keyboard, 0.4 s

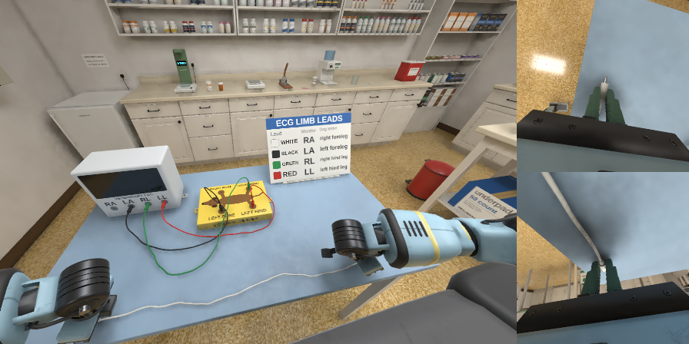R 343 551 246, 60 79 11, -19 0 98, 12. L -411 553 98, -43 90 -8, -18 0 98, 11. Base. Camera 571, 0 63 78, 100 0 0

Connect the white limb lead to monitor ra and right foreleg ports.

R> a44 r54 w17 i1 e3 j7 x11 L> a8 r28 w22 k3 e9 j2 x11
